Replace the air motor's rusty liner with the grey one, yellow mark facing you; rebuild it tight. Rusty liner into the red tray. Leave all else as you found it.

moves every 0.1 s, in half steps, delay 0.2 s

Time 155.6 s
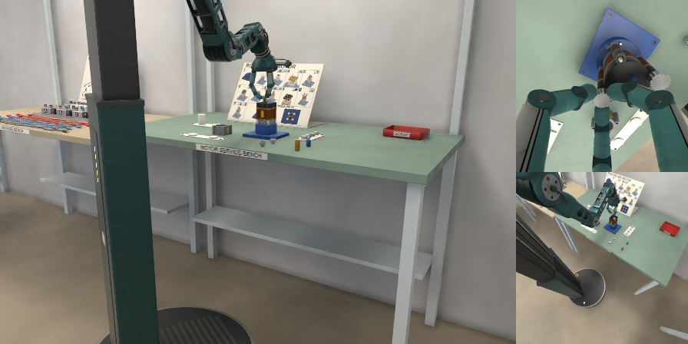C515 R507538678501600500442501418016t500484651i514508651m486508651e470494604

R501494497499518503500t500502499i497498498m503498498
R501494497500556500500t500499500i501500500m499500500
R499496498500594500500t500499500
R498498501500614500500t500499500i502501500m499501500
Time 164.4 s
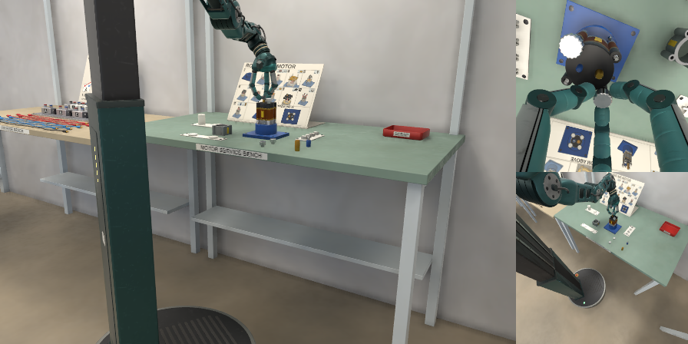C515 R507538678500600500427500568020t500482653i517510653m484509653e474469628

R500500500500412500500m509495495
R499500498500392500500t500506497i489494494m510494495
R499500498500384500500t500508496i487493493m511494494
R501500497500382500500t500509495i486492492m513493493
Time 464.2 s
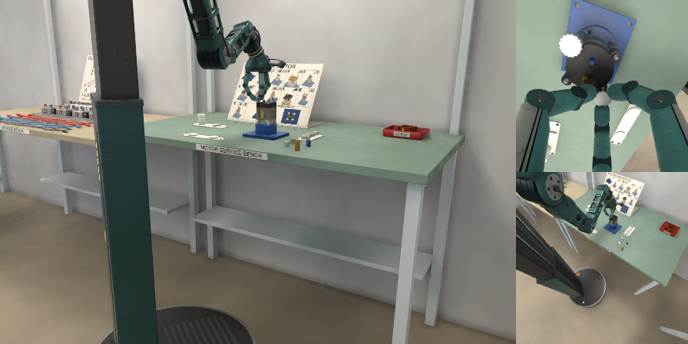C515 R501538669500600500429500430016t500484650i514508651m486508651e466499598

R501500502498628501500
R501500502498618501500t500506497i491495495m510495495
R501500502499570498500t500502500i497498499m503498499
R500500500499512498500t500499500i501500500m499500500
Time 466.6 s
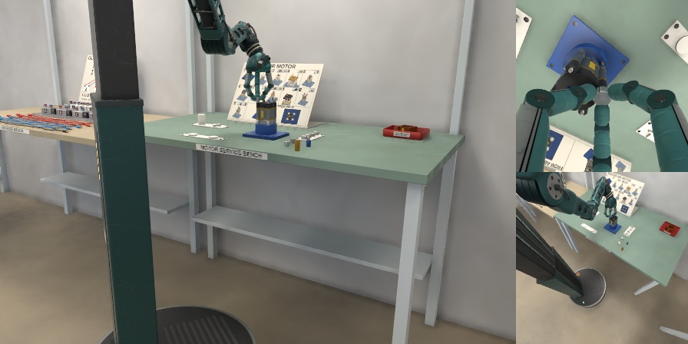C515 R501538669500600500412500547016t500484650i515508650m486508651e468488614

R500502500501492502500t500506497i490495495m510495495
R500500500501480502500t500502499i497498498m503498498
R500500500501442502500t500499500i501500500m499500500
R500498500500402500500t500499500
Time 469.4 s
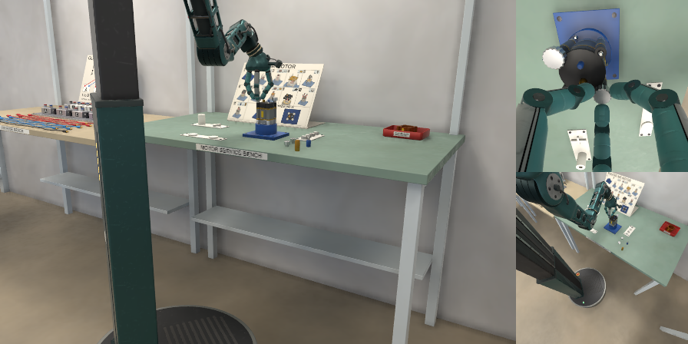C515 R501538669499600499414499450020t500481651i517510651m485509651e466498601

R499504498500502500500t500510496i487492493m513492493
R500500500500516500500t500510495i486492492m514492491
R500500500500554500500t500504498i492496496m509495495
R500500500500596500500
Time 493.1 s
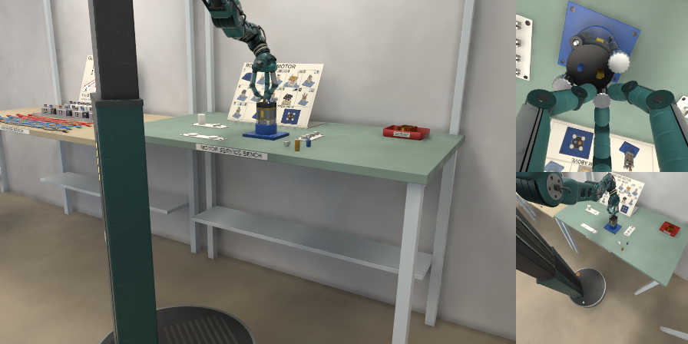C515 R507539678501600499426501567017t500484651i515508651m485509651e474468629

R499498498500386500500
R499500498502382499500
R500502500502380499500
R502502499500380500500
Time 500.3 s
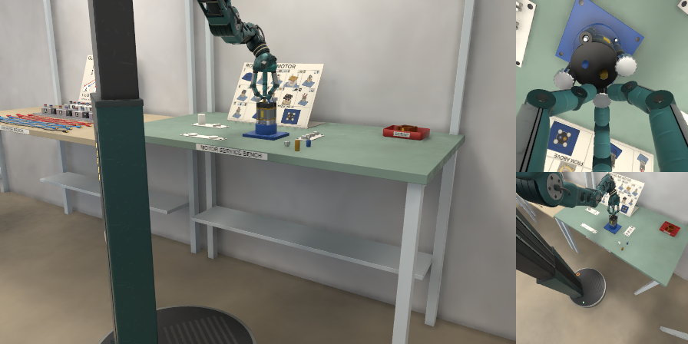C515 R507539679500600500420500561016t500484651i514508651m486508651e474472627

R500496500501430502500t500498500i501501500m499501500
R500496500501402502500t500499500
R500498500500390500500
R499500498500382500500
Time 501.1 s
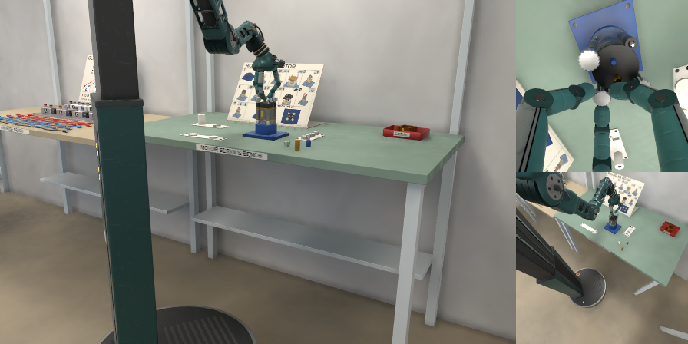C515 R507538679500600499404499472021t500481651i516509651m484509652e470489612

R502504499502446499500
Ri501500501m501500500
R500502500501504502500t500505498i495497497m506496496
R500502500499524503500t500510496i489493493m512493493
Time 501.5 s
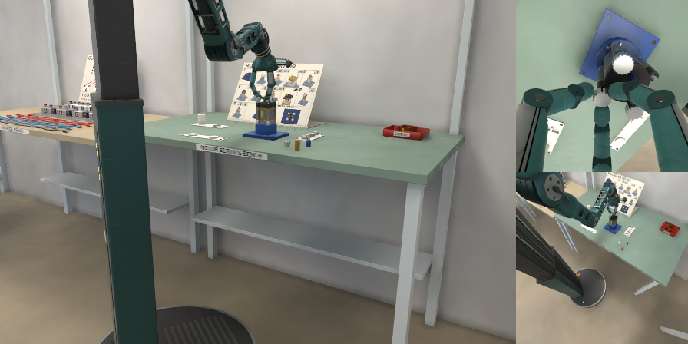C515 R507538679500600500440500420021t500480652i516509652m484509652e472494605

R500500500498566501500t500512495i486492491m515491491
R500500500500602500500t500506497i491495495m510494494
R500500500500618500500m510494495
R500498500499620498500t500506497i490494495m512493494
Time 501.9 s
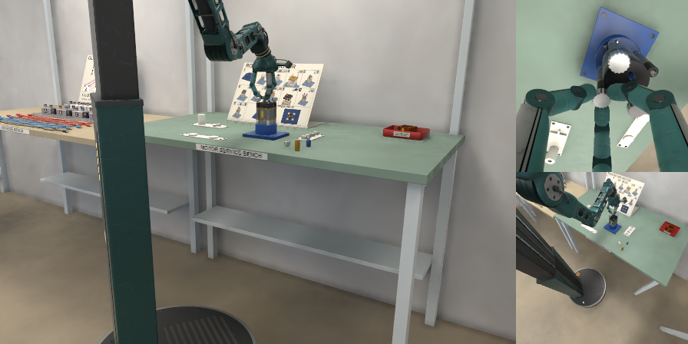C515 R507539679499600500426499432016t500483651i514508651m485508651e471493606

R501498502499620498500t500508497i488494494m513492493
R501498502499614498500t500509496i488493493m514492492
R502498499500602500500
R502498499500590500500
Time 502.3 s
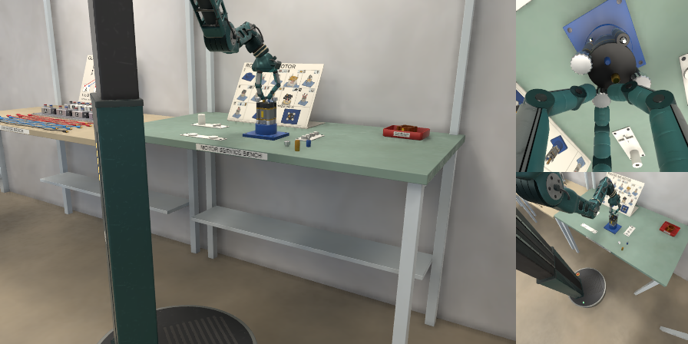C515 R507539679500600500400500509016t500483651i514508651m486508651e470484617

R502498499500570500500
R502498499500538500500
hold
hold
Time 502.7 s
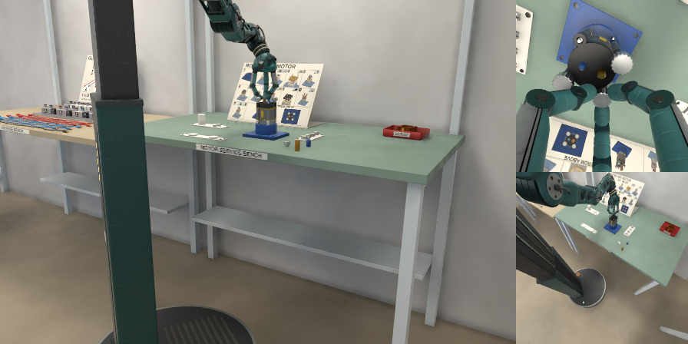C515 R507539679501600500426500567016t500484651i514508651m486508651e474470628

R502498499501492502500t500507497i490495495m511494494
R502498499501482502500t500503499i496498498m504498498
R501498502501452502500t500499500i501500500m499500500
R501496502500420500500t500499500
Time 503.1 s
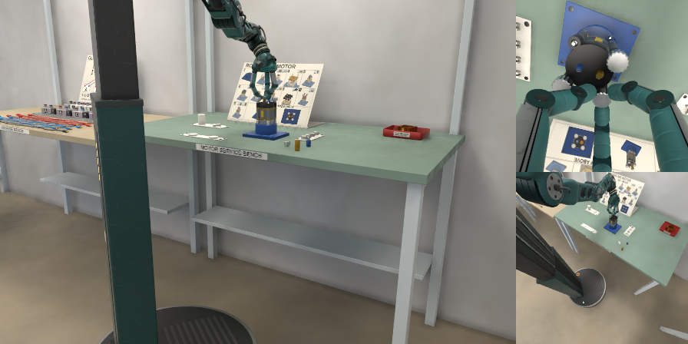C515 R507539679501600500428500570016t500484651i514508651m486508651e475468629

R500496500500398500500t500499500i500500499m499500500
R499498498500388500500
R499500498502382499500
R501500497502380499500
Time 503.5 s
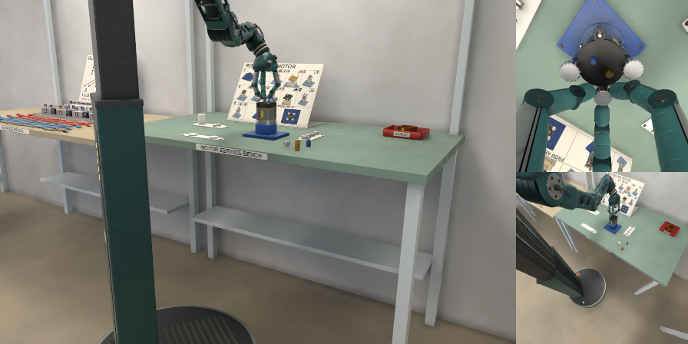C515 R507538679500600500407500537020t500482651i516509652m485509651e471480621

R501502497500380500500
R502502499500380500500t500498501i503502502m499501501
R502502499502410499500t500502501i499499502
R502502499m499501501
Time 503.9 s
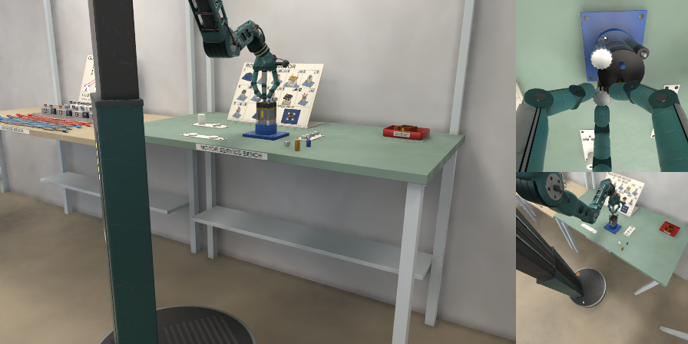C515 R507538679500600500415500448020t500482651i516509651m484509652e470492608

R500504500501494502500i496498500
R498504501501508502500t500503498i495497497m506496497
R497502499500536500500t500505497i492496495m510494495
R497500499498578501500i494497496m509495496
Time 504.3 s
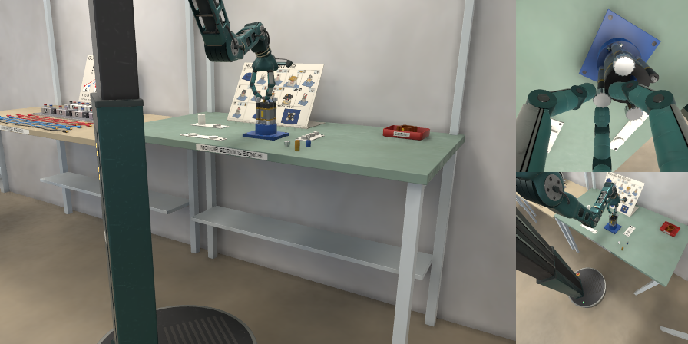C515 R508538679500600500441500419020t500483652i515509653m482510653e472494605

R498500501498608501500t500506497i494496496m508495496
R500500500500620500500t500507497i492495496m509494496
R500498500499622498500t500508497i490494495m511494495
R501498502499620498500t500509496i489493494m512493494
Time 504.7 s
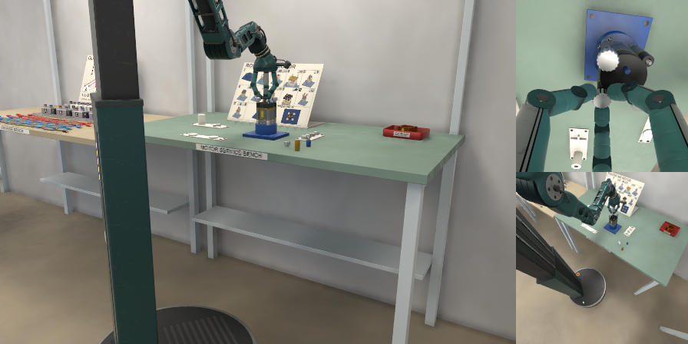C515 R507539679499600500417499445017t500484651i514508651m485509652e470491609

R501498502497612499500t500510495i488492493m514492492
R501498502498598501500i488492493
R501498502500586500500t500509496i489493494m512493494
R501498502500556500500t500504498i495497497m505497497
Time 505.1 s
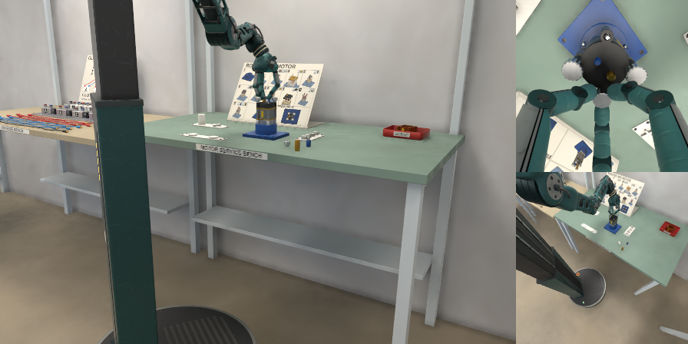C515 R507539679500600501406500534016t500484651i514508651m485508651e471480621

R502498499500518500500t500499500i501500500m499500500
R503496501498470501500t500499500
R501496502501428502500t500498500i501501500m499501500
R498496501501402502500m498501500
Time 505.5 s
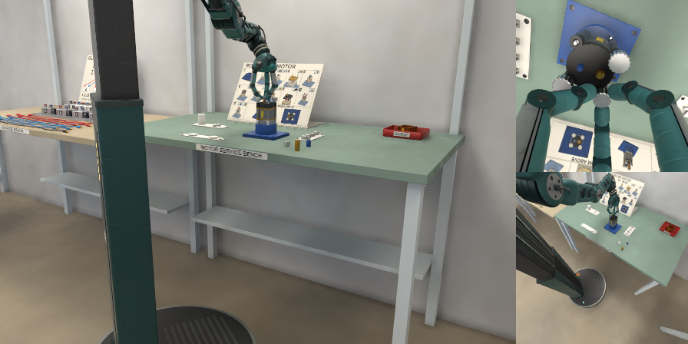C515 R507539679501600500427500568018t500483651i515509651m485509652e474469628

R499498496500390500500
R501498497500384500500
R501500497500380500500
R501502497502380499500
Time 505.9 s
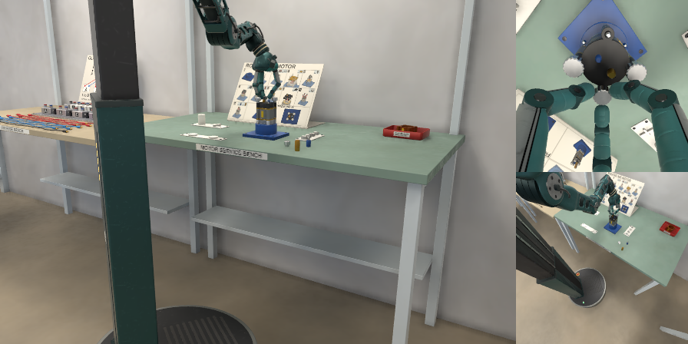C515 R507538679500600500401500514022t500481651i517510652m483510652e471483618

R501504497502380499500
R502502499502400499500t500502501i498499501m502499501
R502502499502446499500t500503501m503498501
R500504500500486500500i498499501
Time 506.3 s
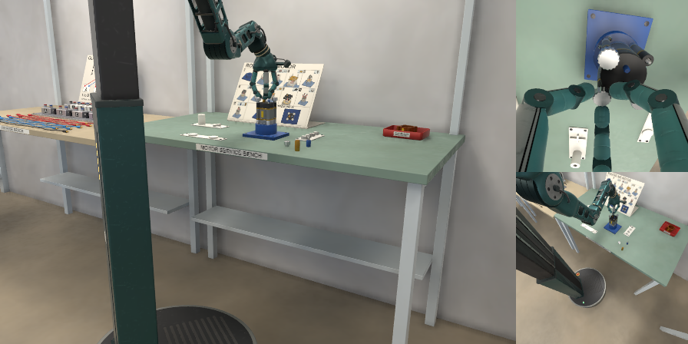C515 R507538679500600500417500444022t500481651i516509651m482510652e471493607

R498504501500504500500t500502499i496498498m505497498
R500502500500524500500t500505497i492495495m509495495
R499502498499566503500t500506496i490495494m510494494
R500500500499602503500t500507496
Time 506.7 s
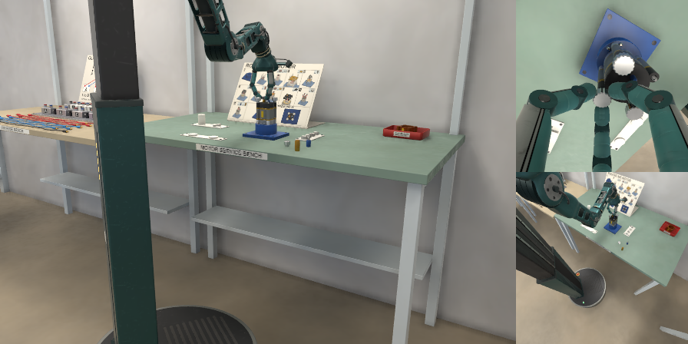C515 R507538679500600500440500420019t500483652i515509653m484509653e472494605

R500500500500618500500i491495495m510494494
R498498501499620498500t500508496i489494494m512493493
R498498501499620498500t500510496i488493493m513492493
R501498502499614498500t500510495i487492492m514492492
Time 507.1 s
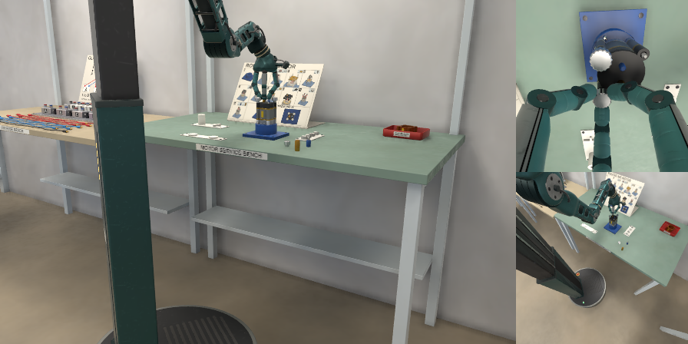C515 R507539678499600500405499468016t500484651i514508651m485509652e470490611

R501498502500600500500
R501498502500590500500
R503498501500570500500
R503498501498538501500
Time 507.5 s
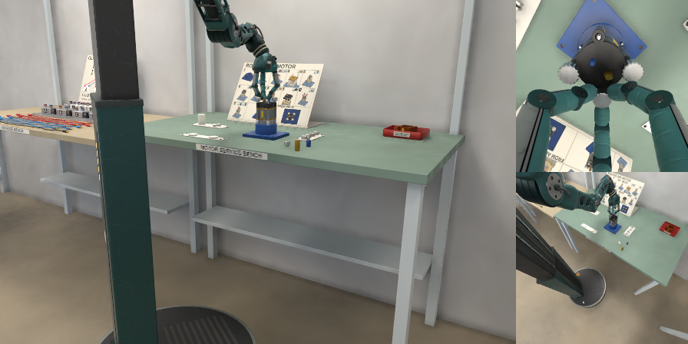C515 R507539678500600500410500544016t500484651i514508651m485508651e472477623

hold
hold
hold
R503498501503494501500t500505497i493495496m508495496
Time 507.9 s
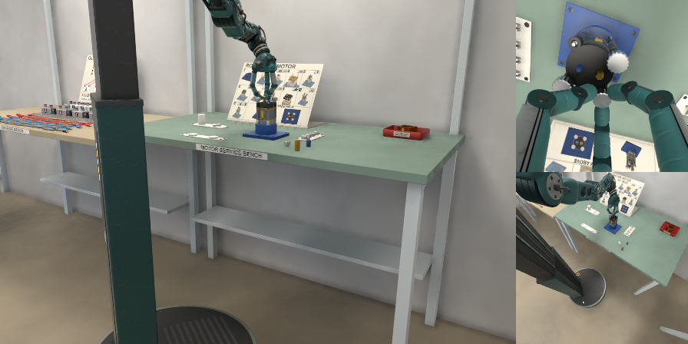C515 R507539678501600499429501571016t500484651i514508651m485508651e475467630

R503498501503482501500t500501500i499500500m501499500
R501496502502452499500t500499500i501500500m499500500
R501496502500420500500t500499500i501500500m499501500
R500496500500398500500t500499499i500500499m498501499
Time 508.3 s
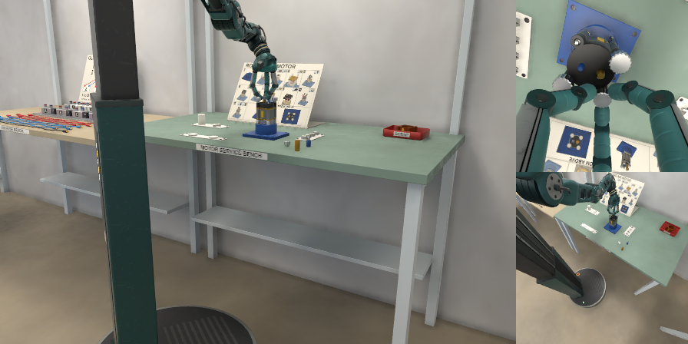C515 R507539679500600500426500567017t500484651i515508651m485509652e474469628

R499498498500386500500m499501500
R499500498500382500500
R501502497500380500500
R501502497500380500500
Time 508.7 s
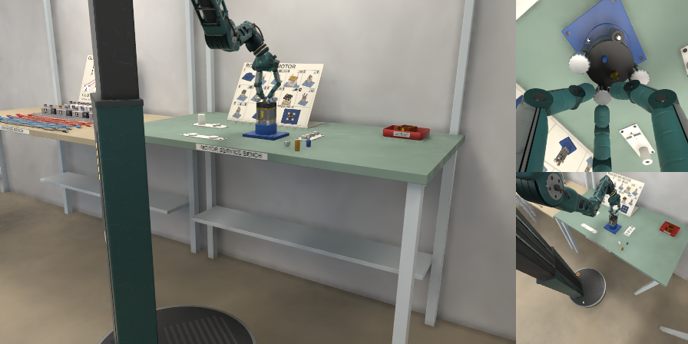C515 R507538679500600500400500497021t500482651i516509651m483510652e470484617

R501502497502380499500t500497502i502501501m499500501
R500502500502412499500t500496502i498499501m503498501
R502502499
R502502499501494502500t500501500i501500500m501499499
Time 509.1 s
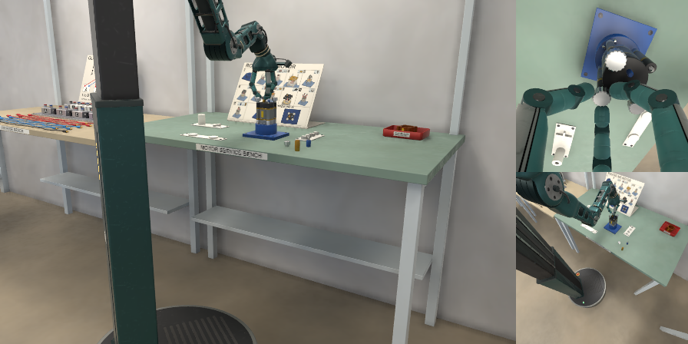C515 R507538679500600500434500424023t500480652i517510652m483510652e471493606

R500502500501506502500t500507498i495497497m507496496
R500502500500536500500t500511495i489493493m513493492
R500502500500578500500t500512495i485491492m516491491
R500500500500608500500t500506498i492495496m510494495
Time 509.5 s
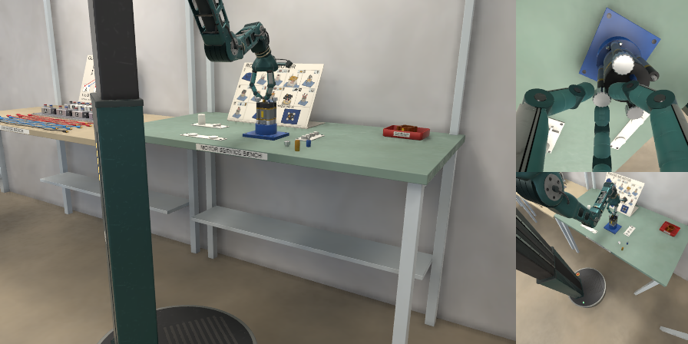C515 R507538679500600500439500421018t500482651i515509651m485509652e472494605

R500498500500620500500t500507497i491495495m511493494
R501500502498622501500t500508496i489494494m513492493
R501500502498620501500t500509495i487493493m515491492
R500498500499610498500
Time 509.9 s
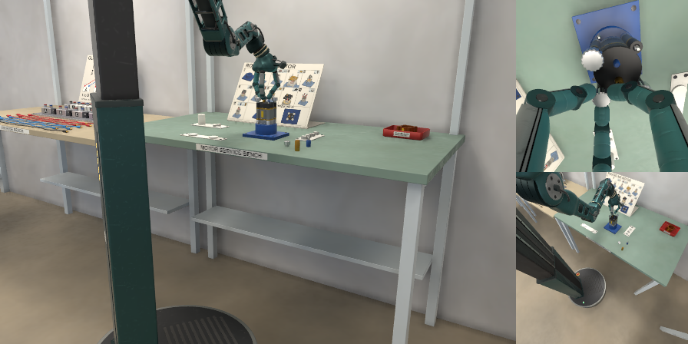C515 R507539679499600501401500484016t500483651i514508651m486508651e470489611

R502498499499596498500t500509496m514492492
R503498501500586500500t500508497i488493494m513493493
R502498499500556500500t500504498i495497497m506497497
R502498499500518500500t500500499i499500500m499500500
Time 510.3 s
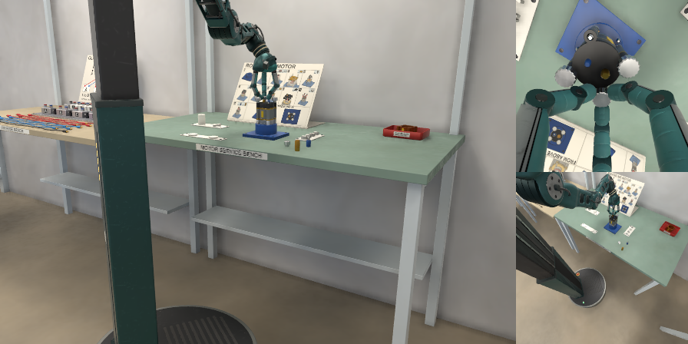C515 R507539679500600500416500555016t500484651i514508651m486508651e472476624

R502498499500470500500t500499500i501500500
R502496499501430502500t500499500i501500500m499501500
R500496500501402502500t500499500
R499498498500390500500
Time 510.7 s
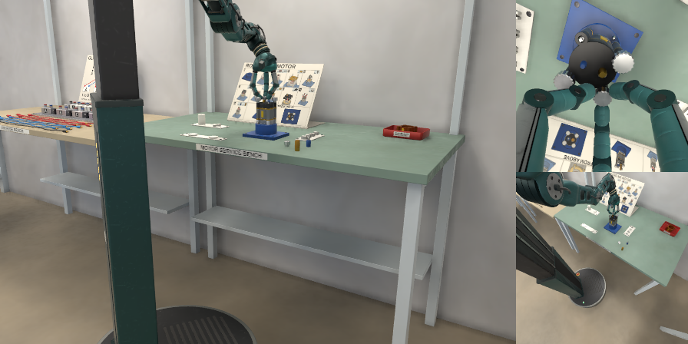C515 R507538679500600500418500557020t500482651i516509652m485509652e474471627

R499500498499382498500t500501500i499499499
R499500498500380500500t500501500
R500502500500380500500
R502502499502380499500
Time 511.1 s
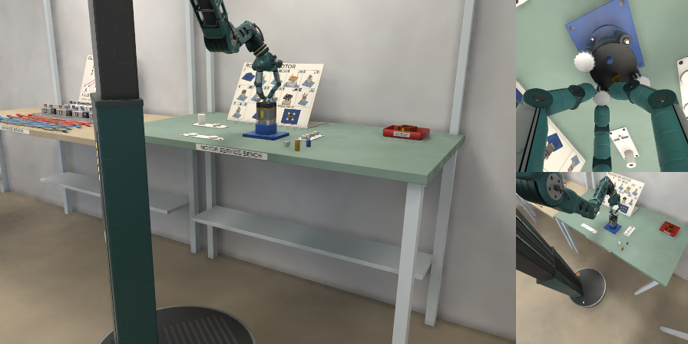C515 R507538679500600500402500482020t500482651i516509651m484509652e470486615

R502502499502398499500t500497501i502501501m503499500
R502502499502444499500t500501500i497498499m504498498
R502504499500486500500t500506498i491495496m510494495
R502502499500506500500t500512495i486492492m515491491
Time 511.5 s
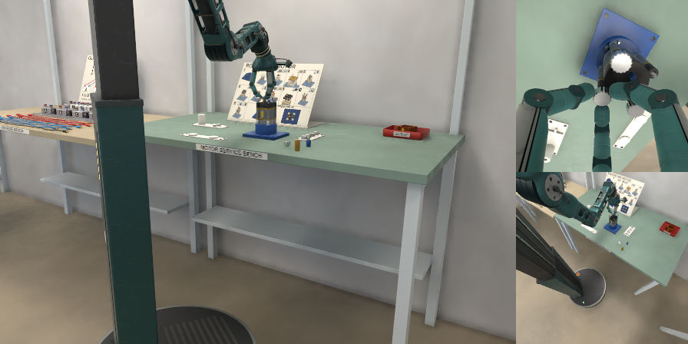C515 R507538679500600500440500420021t500481651i516509651m484509652e471493605

R502502499500526500500t500506497i491495495m510494495
R499502498500566500500t500504498i492495496
R499500498500600500500
R500500500500616500500t500506498
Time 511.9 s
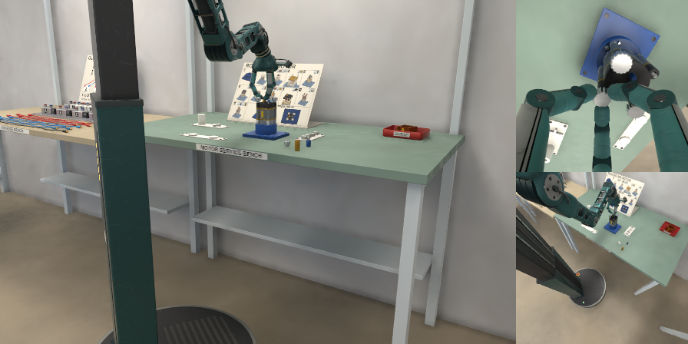C515 R507538679500600500436500423016t500484651i514508650m486508651e471494605

R500500500500620500500t500507497i490495495m511494494
R500500500500620500500t500508496i489494494m513493493
R500500500498616501500t500509496i488493494m514492493
R502500499498602501500
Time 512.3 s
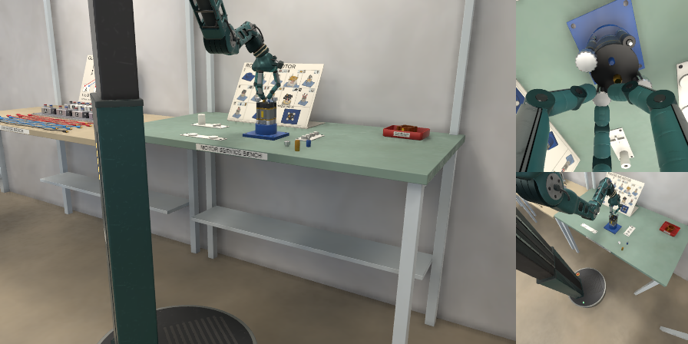C515 R507538679500600501401500488016t500483651i514508650m486508651e470488614

R502500499500588500500
R502500499499568498500
R502500499500538500500
hold
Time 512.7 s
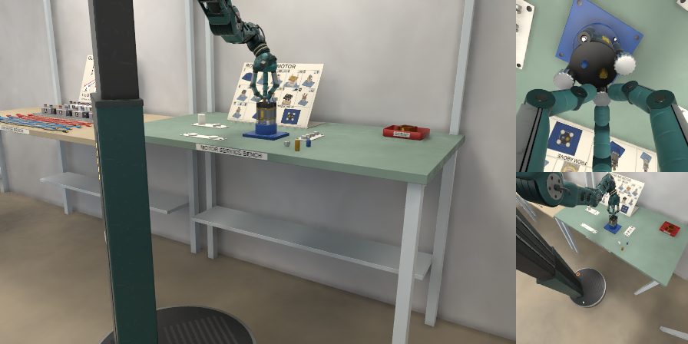C515 R507538679500600501422500563016t500484651i514508651m486508651e473473626

Rt500507496i489494494m512493493
Rt500508496i487493493m513493492
R502500499498496501500t500505498i493496497m508496496
R502500499498492501500t500501500i499500500m501500500
R500500500500472500500t500499500i501500500m499500500
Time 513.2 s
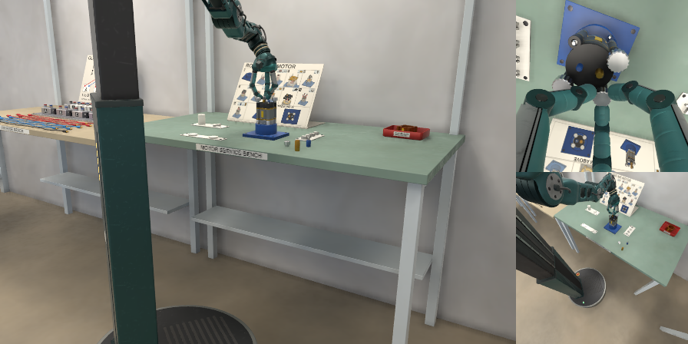C515 R507538679500600501429500570016t500484651i514508651m486508651e475468629

R500498500502438499500t500499500i501501500m499501500
R500498500502410499500
R499498498500392500500
R499498498500384500500
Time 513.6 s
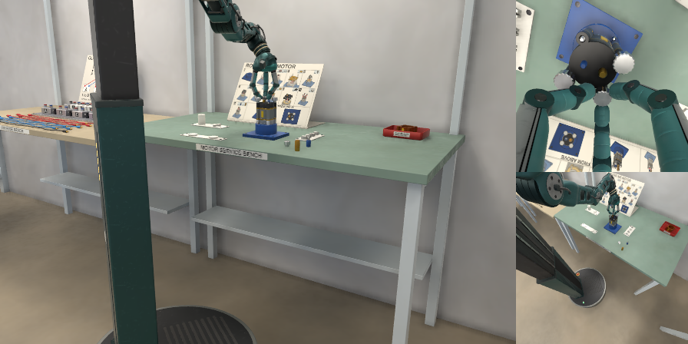C515 R507538679500600500416500554020t500482651i516509651m484509651e473474625

R501500497500382500500
R501500497502380499500
R502502499502380499500
R502502499502388499500t500497501i500500501m498501501
